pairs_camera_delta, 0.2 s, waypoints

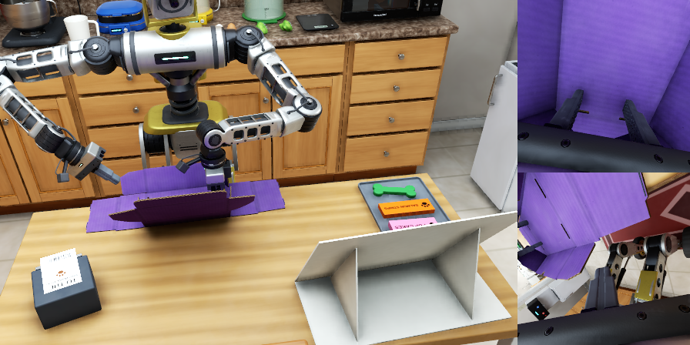R -419 20 1393, 70 53 49, -72 51 48, 0. L -117 74 1336, 3 82 57, -15 -56 81, 60. Base. Camera 840, -3 -82 -57

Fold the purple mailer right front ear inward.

R: position x=+28 y=-1 z=+13 rotation rx=-1.2 ry=-1.2 rz=+1.6 | L: position x=+0 y=+9 z=+6 rotation rx=-0.2 ry=+0.0 rz=+0.0 grip=-1 | base forward=+0 left=+0 turn_left=+0.0
